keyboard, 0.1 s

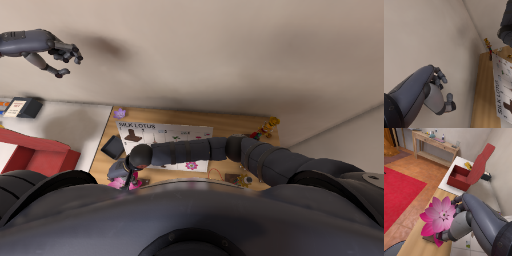R -272 608 36, -7 94 -33, -99 -3 12, 48, tips 17 2 125, 15 88 125, 6 43 70, -10 41 61, -21 39 57. L -347 311 335, 31 94 15, -81 35 -48, 17, tips 17 -25 107, 17 -69 108, 6 -44 75, -10 -40 66, -21 -39 59. Base. Head 0 66. Camera 806, 0 91 41, 100 0 0

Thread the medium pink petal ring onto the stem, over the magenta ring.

R> r3 x15
